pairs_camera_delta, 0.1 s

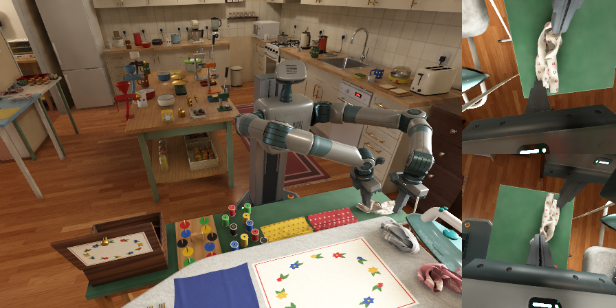R 595 210 1105, 36 73 58, 24 53 -82, 2. L 729 245 1102, 2 84 54, -25 -52 82, 0. Base. Camera 1633, -3 -84 -54

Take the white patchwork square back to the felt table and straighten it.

R: position x=-2 y=-1 z=+2 grip=-1 | L: position x=+1 y=+3 z=+1 rotation rx=-0.2 ry=+0.0 rz=-0.1 | base forward=+0 left=+0 turn_left=+0.0
